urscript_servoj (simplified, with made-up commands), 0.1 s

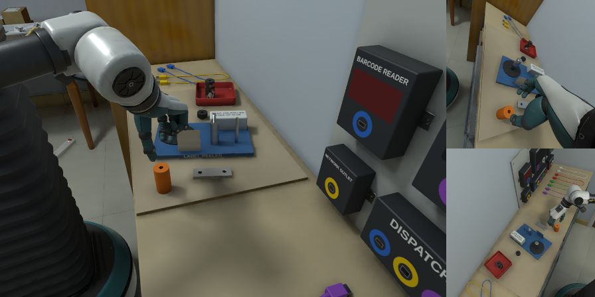R joints -4 60 109 81 -64 -35, 402 -381 117, 0 0 -100, 67 74 0, 47, tips 15 16 125, 24 78 125, 6 78 125, -10 40 66, -22 39 60. Torso joints 436. Base. Camera 311 -850 443, 36 73 -59, 90 -44 1
servoj([-0.0726, 1.0524, 1.9007, 1.4066, -1.1186, -0.6171])
rq_move(130)
set_thumb([0.015, 0.016, 0.125])
set_index([0.024, 0.078, 0.125])
set_middle([0.006, 0.078, 0.125])
set_ring([-0.010, 0.040, 0.066])
set_little([-0.022, 0.039, 0.060])
set_torso([0.436])
set_base([0.000, 0.000, 0.0000])

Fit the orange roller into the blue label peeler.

servoj([-0.1117, 1.0724, 1.8637, 1.4467, -1.0744, -0.6826])
set_index([0.024, 0.079, 0.125])
set_little([-0.021, 0.039, 0.060])
set_base([0.000, 0.000, 0.0001])
